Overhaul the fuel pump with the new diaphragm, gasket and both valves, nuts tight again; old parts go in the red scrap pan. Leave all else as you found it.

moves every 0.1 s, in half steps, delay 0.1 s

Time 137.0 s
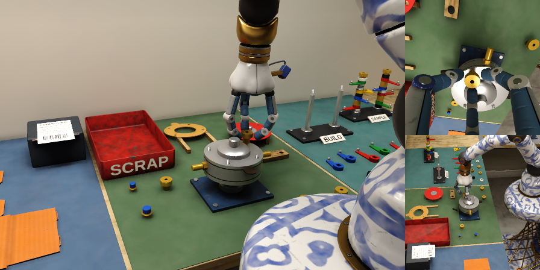C525 R526577423500600501508501400031t500477647i520512647m480511647e522462361

R501502497500492500500t500505500i495497500m505498500e491506497
R502502499500488500500t500505500m505498500e492504498
R500500500500486500500i498499500m503499500
R500500500500484500500t500504498i495497497m505497497
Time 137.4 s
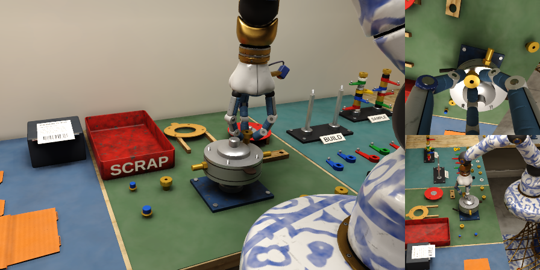C525 R526578423500600501515501401022t500480647i516510647m484510647e520463360

R500500500500476500500t500509495i488493493m512493493
R500500500500440500500t500512494i485490491m515491491
R500500500500402500500t500512494
R502498499500384500500t500512494i485490491m515492492
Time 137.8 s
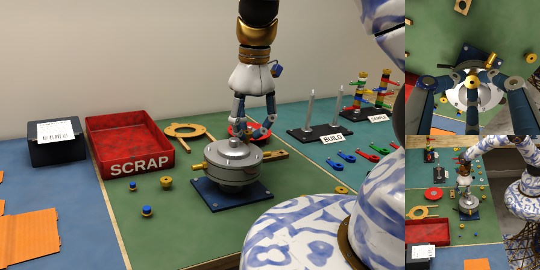C525 R526578423500600500547500412019t500482646i515509646m485508645e524461362

R500498500500382500500t500513494i484490490m516492491
R499498498500382500500
R499498498501382502500
R499498498501382502500i484489490
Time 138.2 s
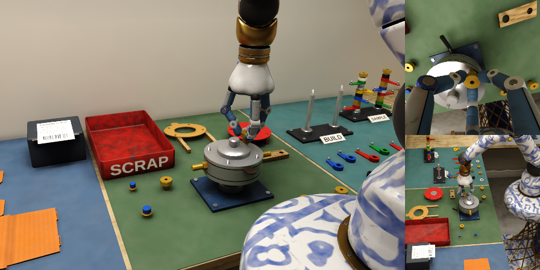C525 R526578423501600501595500470019t500482646i515509646m486508645e529460363

R499498498500382500500
R499498498500382500500
R501498497500382500500
R501498497500380500500
